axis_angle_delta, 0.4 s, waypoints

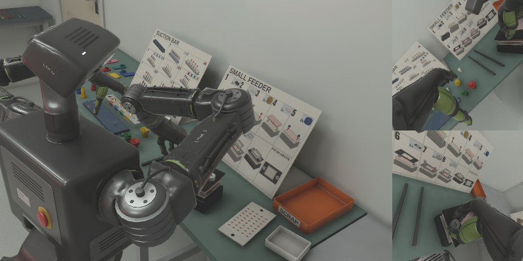R 384 51 908, 0 1 -100, 71 -70 0, 23, tips 25 29 124, 24 65 125, 5 68 125, -10 41 57, -22 41 52. L 384 331 961, 1 0 -100, -91 42 0, 96, tips 15 12 123, 21 -106 124, 4 -106 125, -13 -107 122, -28 -104 102. Base. Camera -314 -624 1563, 66 56 -50, 67 -74 5

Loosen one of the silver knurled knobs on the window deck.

right position: -0.1 0.0 0.0; rotation: -0.12 -0.01 -0.99 4.5; gripper: 3.7; thumb: -0.9 -0.7 0.1; index: -0.1 0.8 0.0; middle: 0.1 0.5 0.0; ring: 0.0 0.0 0.8; little: 0.1 -0.1 0.4
left position: 0.0 0.1 0.0; rotation: -0.81 0.55 0.23 0.1
base: 0.0 0.0 0.0
